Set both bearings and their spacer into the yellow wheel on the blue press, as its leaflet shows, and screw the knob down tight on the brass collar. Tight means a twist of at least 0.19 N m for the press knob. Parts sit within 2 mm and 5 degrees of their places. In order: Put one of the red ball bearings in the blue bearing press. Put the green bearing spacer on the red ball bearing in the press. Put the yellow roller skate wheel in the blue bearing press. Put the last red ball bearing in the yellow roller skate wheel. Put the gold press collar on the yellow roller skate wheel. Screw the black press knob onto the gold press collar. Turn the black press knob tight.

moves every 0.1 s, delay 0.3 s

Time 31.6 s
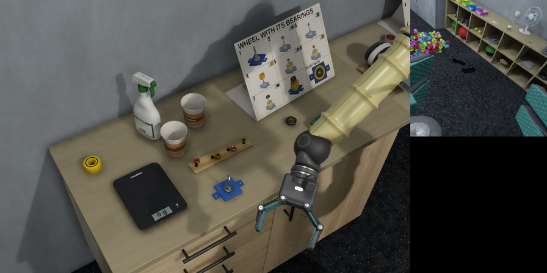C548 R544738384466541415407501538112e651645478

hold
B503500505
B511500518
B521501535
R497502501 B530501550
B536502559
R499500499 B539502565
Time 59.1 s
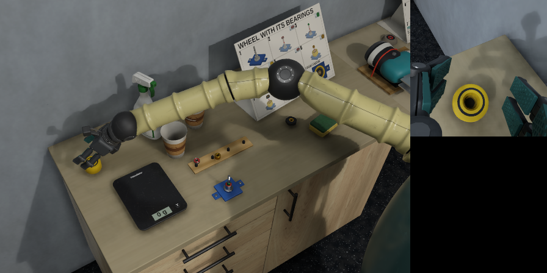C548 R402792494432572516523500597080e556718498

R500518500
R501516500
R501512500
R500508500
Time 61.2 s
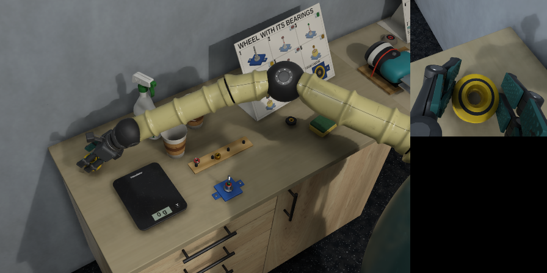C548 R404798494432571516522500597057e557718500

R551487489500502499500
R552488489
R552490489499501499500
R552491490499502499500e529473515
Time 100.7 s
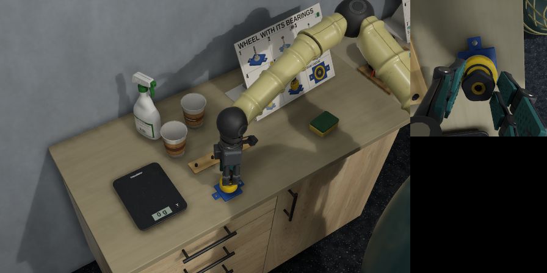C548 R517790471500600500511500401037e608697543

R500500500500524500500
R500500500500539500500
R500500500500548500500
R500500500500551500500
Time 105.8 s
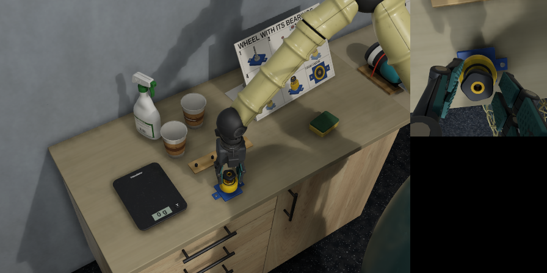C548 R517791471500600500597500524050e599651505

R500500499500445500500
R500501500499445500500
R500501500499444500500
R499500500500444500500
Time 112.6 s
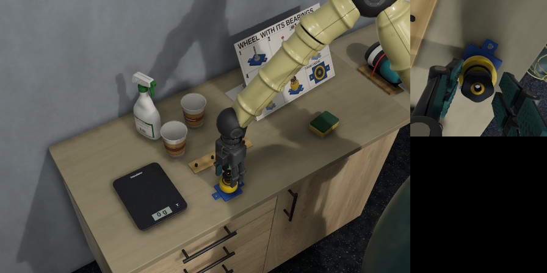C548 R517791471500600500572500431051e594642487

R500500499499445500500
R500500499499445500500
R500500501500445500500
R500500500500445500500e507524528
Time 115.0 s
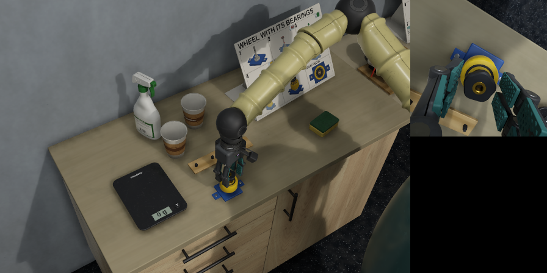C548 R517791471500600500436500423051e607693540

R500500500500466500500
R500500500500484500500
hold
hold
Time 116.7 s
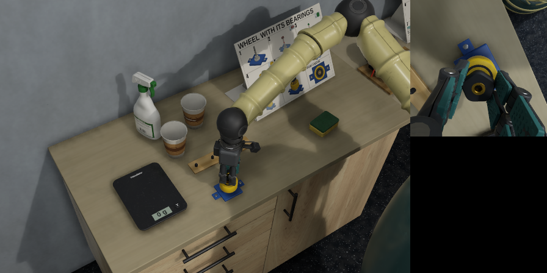C548 R518791471500600500466500406037e608696542

R500500500500553500500e498489494
R500500500501553500500
R500500500501553500500
R500500500500553500500
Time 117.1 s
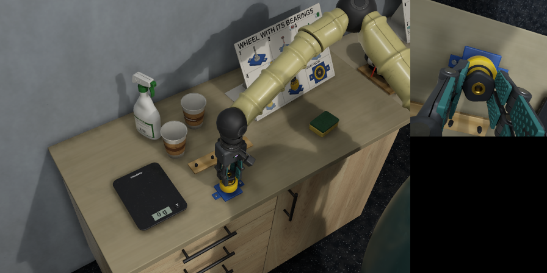C548 R517791471500600500409500458037e607690539

R501500500500553500500
R501500501501553500500
R501500500501553500500
R501500500501553500500
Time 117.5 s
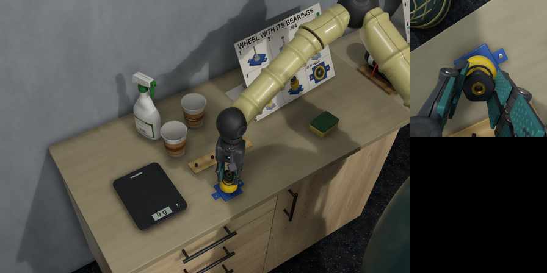C548 R517791471500600500403500526037e606685536

R501500500501552500500
R502500500500553500500
R502500500501554500500
R502500500501554499500
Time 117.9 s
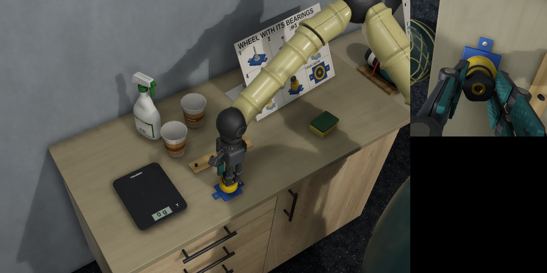C548 R517791471500600500460500592037e605677531

R502500500500555499500
R502500499500556499500e493473474
R502500499501556499500
R502500499501555499500
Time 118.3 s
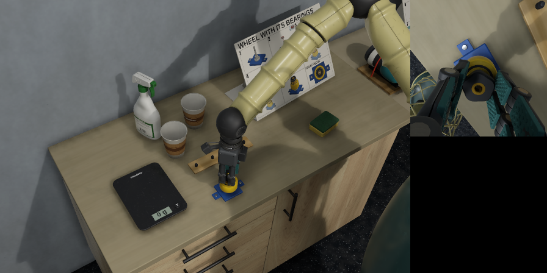C548 R517791471499600500538501592037e604669525

R502500499501555499500
R502500499501556499500
R502500499501556499500
R502500499501555499500
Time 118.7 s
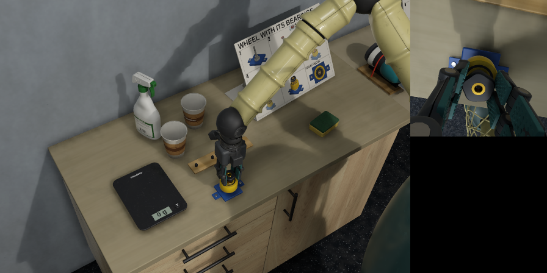C548 R517791471499600500594501533037e601658514

R501500499501551499500
R501500499500545499500e490482462
R501499499500529499500
R501499499501512499500
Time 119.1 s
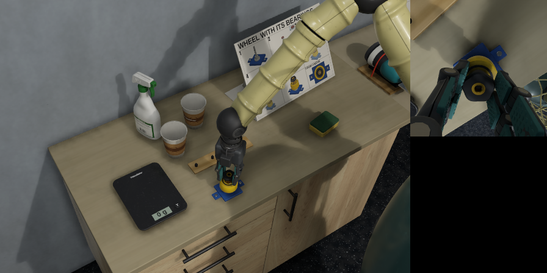C548 R517791471499600500588501453037e597648499

hold
hold
R501499499500499500514
hold
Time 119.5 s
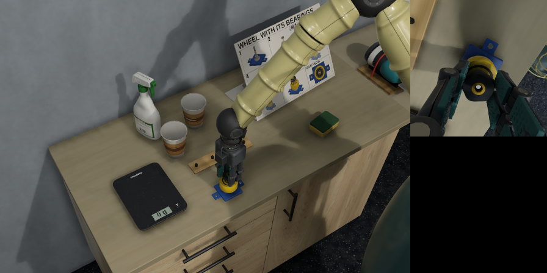C548 R517791471500600500566500425037e594643488

hold
hold
R500500500500499500500
R500500500500485500500
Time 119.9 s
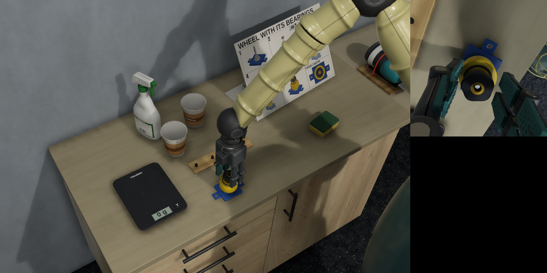C548 R518791471500600500567501426051e594642488

R500500499500468500500
R500501500500455499500
R500501500499448500500
R499500500499445500500
R500500500500445500500
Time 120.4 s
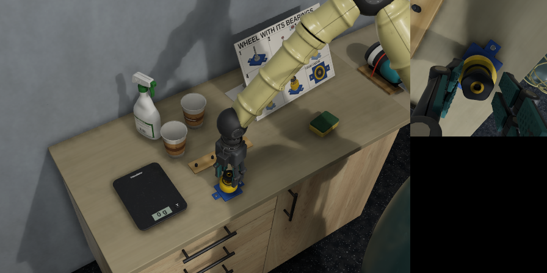C548 R518791471500600500582501443051e596644493

R500500500500445500500
R500500499500445500500
R500500500499445500500
R500500500499445500500
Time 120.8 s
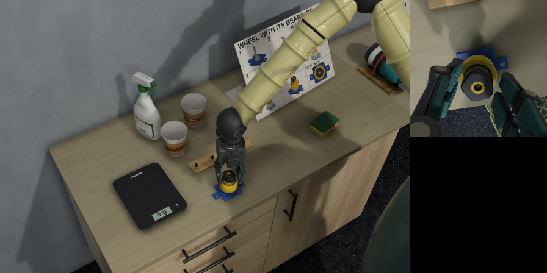C548 R517791471500600500598500520051e600655510

R500500500500444500500
R500501499500444500500
R500501499500446500500
R499500500500447500500
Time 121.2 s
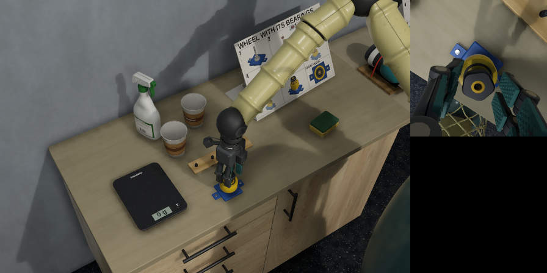C548 R518791471500600500560500580051e603666523

R499500500500447500500
R500500500499447499500
R500500500499448499500
R500500499500448500500
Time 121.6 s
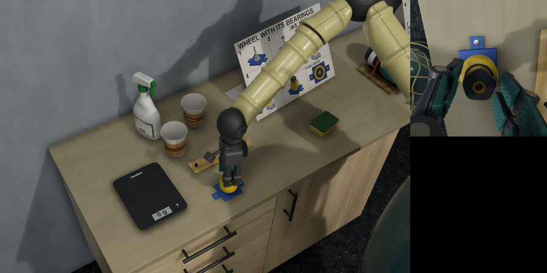C548 R517791471500600500472499596051e605676531

R500500499500447500500
R500500499500447500500
R500501500500447500500
R500500500500447500500
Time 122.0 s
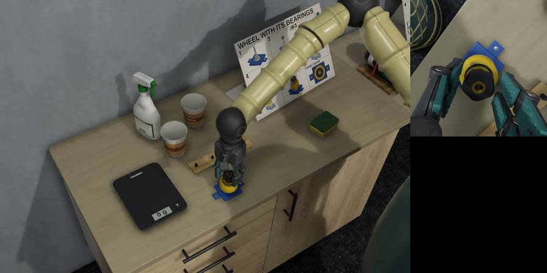C548 R517791471500600500412500548051e606684536

R500500500500448500500
R500499499500448500500
R500500499500447499500
R500500500500447499500
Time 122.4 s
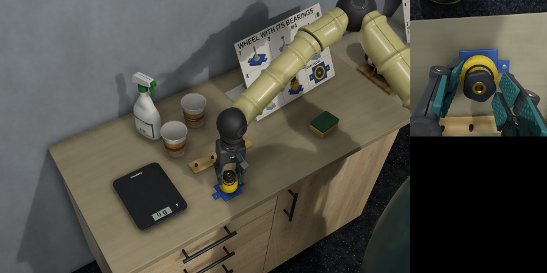C548 R517791471500600500405500470051e607690539

R500501500500448500500
R500500499499452500500
R500500500500459500500
R500500500500476500500
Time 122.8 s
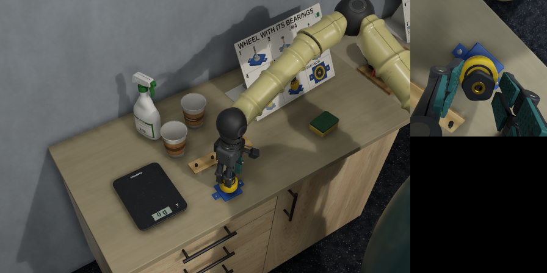C548 R517791471500600500454500411051e607695542

hold
hold
R500500500500500500477
hold
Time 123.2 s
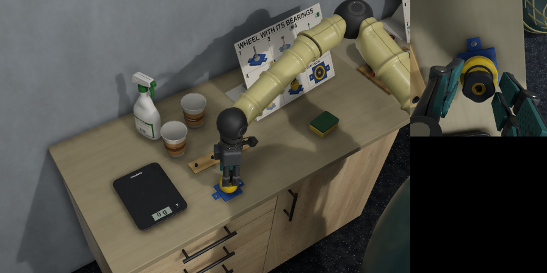C548 R518791471500600500510500401051e608699543

hold
hold
R500500499501504500500
R500500499501519500500
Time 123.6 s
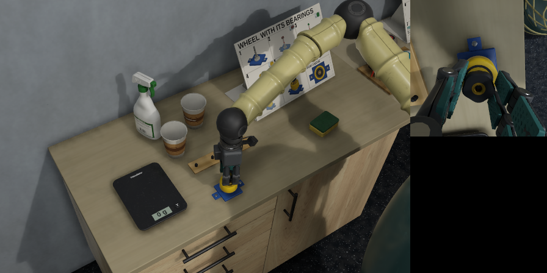C548 R517791471500600500511500401038e608699543

R500500500500535500500
R500500500500546500500
R500500500501551500500
R500500500501552500500e498490495
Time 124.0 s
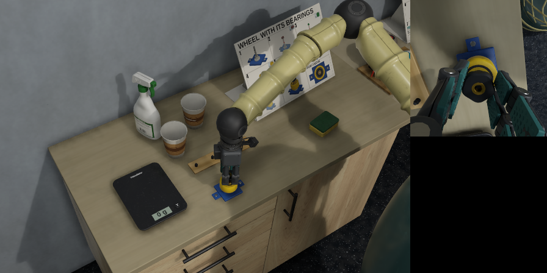C548 R517791471500600500499500400037e608698543

R500500500500552500500
R500500500501553500500
R500500500501553500500
R500500500500553500500
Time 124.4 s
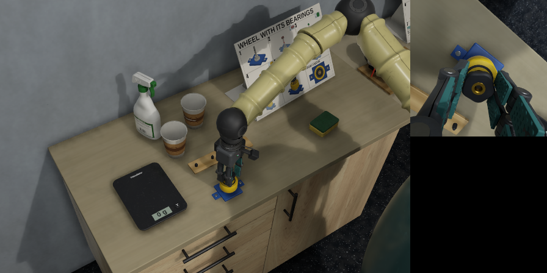C548 R517791471500600500433500426037e607694541

R500500500500553500500
R501500500501553500500
R501500500501553500500
R501500500500553500500
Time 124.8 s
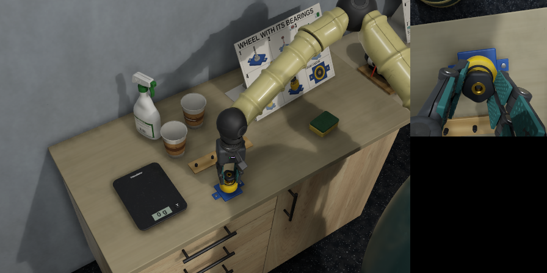C548 R517791471500600500400500496037e607688538

R501500500500553500500
R501500500501553499500
R501500500500553499500
R501500500500553500500
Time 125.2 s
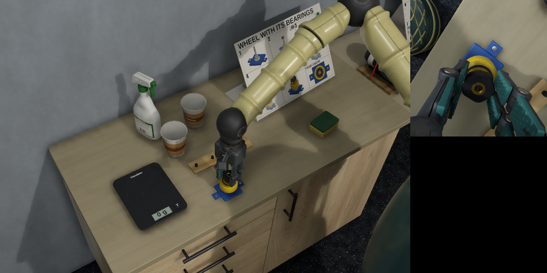C548 R517791471499600500428500569037e606681534

R502500500501554500500
R502500500501555499500
R502500500500555499500e494475477
R502500499500555500500
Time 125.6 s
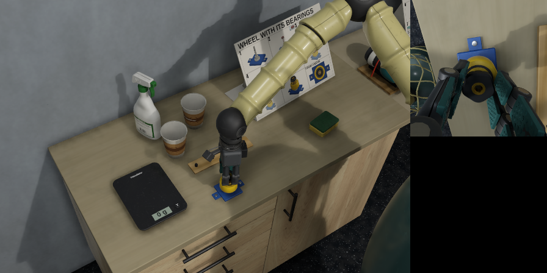C548 R517791471499600500499500600037e604673529

R502500499501556499500
R502500499501556499500
R502500499501555500500
R502500499501552499500
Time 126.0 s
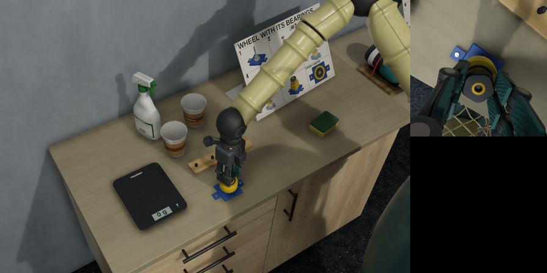C548 R517791471499600500573501569037e602663520

R501500499500547499500
R501500499500539499500
R501500499501529499500
R501500499501522499500
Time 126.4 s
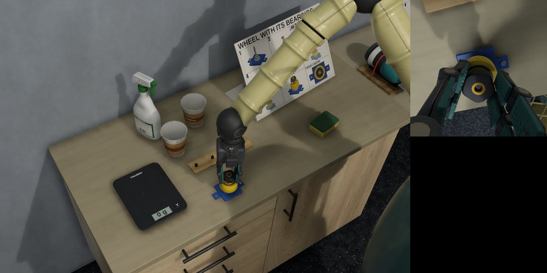C548 R517791471499600500600501494037e599653507

R501500499500520499500
R501500499500521500500
R501500499500521499500
R501499499500517499500
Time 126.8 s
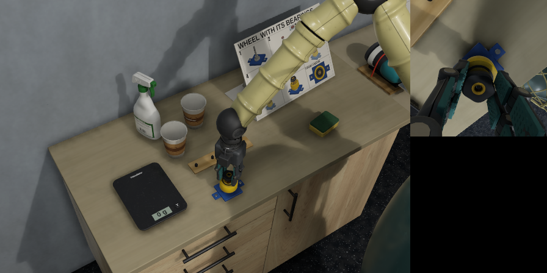C548 R517792471500600500586500449037e597648498

hold
hold
R501499499500501500523
hold
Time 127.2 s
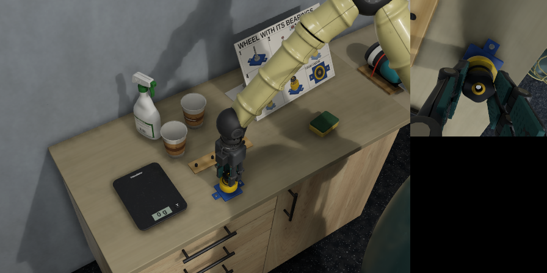C548 R517792471499600500569500427037e595645492

hold
hold
hold
hold
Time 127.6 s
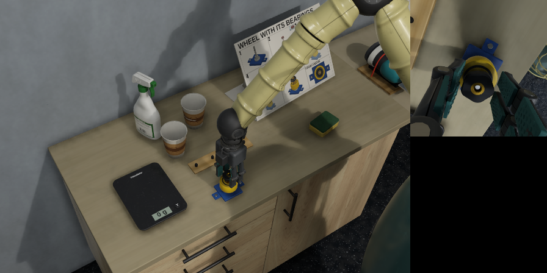C548 R517791471499600500567501426058e595644492

hold
R500500500
R500496500
R501488499
R504478498501500502500
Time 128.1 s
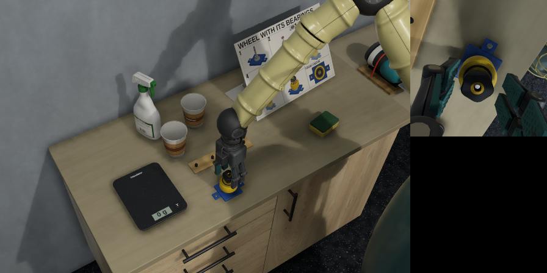C548 R517791471500600500567500426060e595644492

R509467497501500505500
R515461496502500507500
R520461495503500510500e542464480
R522466494503500511500e543466476
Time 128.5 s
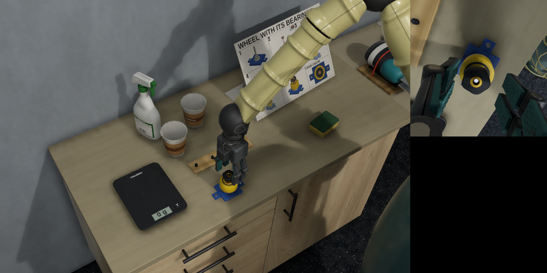C548 R518785471497600501567502426060e599641491

R520472494502500510500e538472477
R516481496502500508500e530480481
R511488498502500505500e520486486
R507493498501500503500e512492491
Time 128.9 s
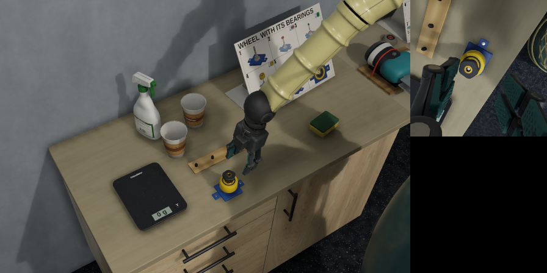C548 R527769469482598505566515426060e616627484

Re505496496
R501499499
hold
hold
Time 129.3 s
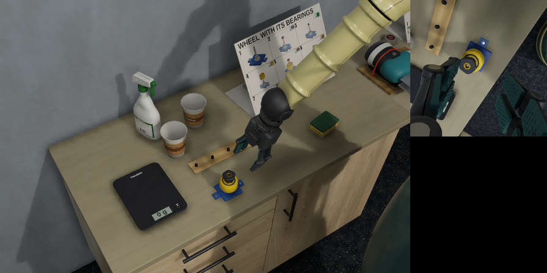C548 R531764468475597507564522426060e626620477

hold
hold
hold
hold
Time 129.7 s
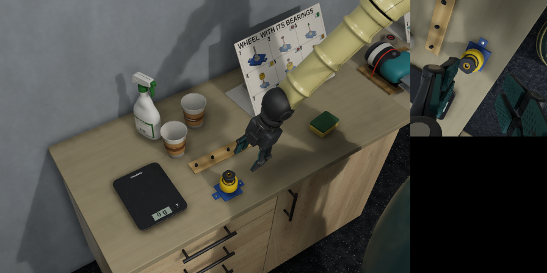C548 R532764468475597506564522426060e627620477

hold
hold
hold
hold
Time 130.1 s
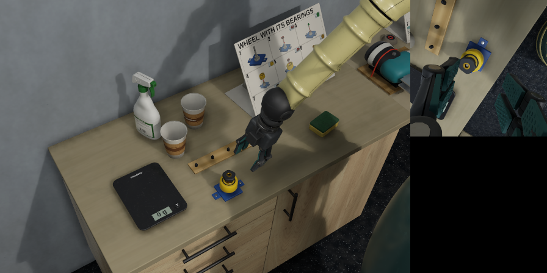C548 R532764468475597506564522426060e627620477

hold
hold
hold
hold
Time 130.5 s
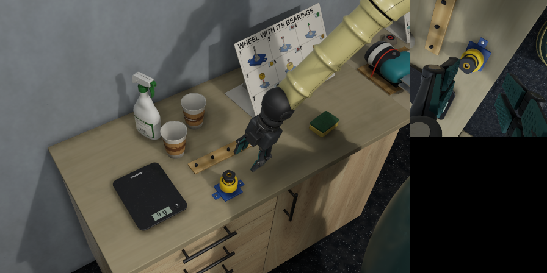C548 R532764468475597506564522426060e627620477

done
